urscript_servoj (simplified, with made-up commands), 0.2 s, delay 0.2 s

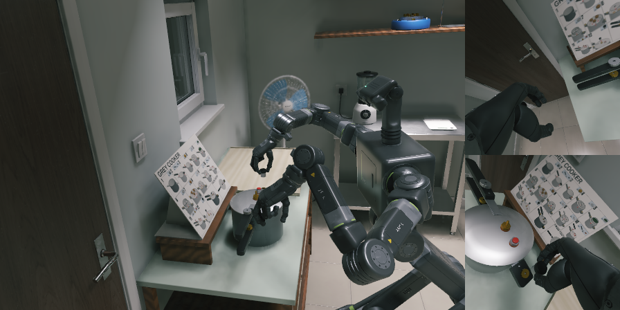R joints 112 71 -95 123 77 -70 44, 446 -265 223, 0 -1 -100, 98 21 0, 22, tips 15 28 124, 23 65 125, 6 66 125, -10 43 56, -22 42 51. L joints 78 50 -35 116 64 -112 47, 459 260 304, 0 1 -100, -100 -3 0, 44, tips 15 -17 124, 24 -76 125, 6 -77 126, -10 -41 66, -21 -39 60. Torso joints 261. Base. Camera 545 1216 911, 2 -93 -38, -100 1 -7
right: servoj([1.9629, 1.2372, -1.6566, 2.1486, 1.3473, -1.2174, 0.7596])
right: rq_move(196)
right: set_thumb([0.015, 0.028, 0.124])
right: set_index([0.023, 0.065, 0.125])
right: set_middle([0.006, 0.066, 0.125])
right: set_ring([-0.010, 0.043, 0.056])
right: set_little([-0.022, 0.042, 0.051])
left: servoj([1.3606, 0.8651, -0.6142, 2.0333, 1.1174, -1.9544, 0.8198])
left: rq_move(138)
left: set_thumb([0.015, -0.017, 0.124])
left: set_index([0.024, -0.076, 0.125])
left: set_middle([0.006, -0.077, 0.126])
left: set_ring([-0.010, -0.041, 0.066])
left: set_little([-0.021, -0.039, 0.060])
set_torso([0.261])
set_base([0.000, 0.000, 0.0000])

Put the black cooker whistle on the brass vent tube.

right: servoj([1.9614, 0.9478, -1.6144, 1.9982, 1.4362, -1.1728, 0.6945])
right: rq_move(234)
right: set_thumb([0.016, 0.041, 0.121])
right: set_index([0.022, 0.058, 0.123])
right: set_middle([0.006, 0.059, 0.123])
right: set_ring([-0.010, 0.043, 0.055])
right: set_little([-0.021, 0.041, 0.051])
left: servoj([1.3615, 0.8650, -0.6131, 2.0330, 1.1185, -1.9549, 0.8196])
left: set_thumb([0.015, -0.018, 0.124])
left: set_middle([0.006, -0.076, 0.126])
left: set_little([-0.022, -0.039, 0.060])
set_base([0.000, 0.000, -0.0001])
